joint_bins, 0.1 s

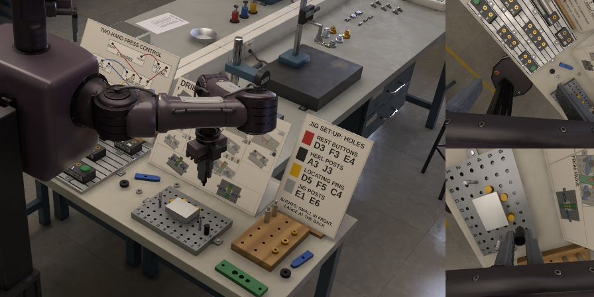R joints 93 54 -111 109 -72 -4 -108, 433 -243 156, 0 0 -100, 95 -30 0, 15. L joints 166 49 -136 124 -83 45 -172, 367 249 454, 0 0 -100, 64 -77 0, 110. Torso joints 877. Base. Camera -858 -992 1274, 73 39 -57, 52 -85 8

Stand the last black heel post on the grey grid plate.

129 117 127 136 128 126 139 18 128 128 128 128 128 128 128 255 128 128 128 128
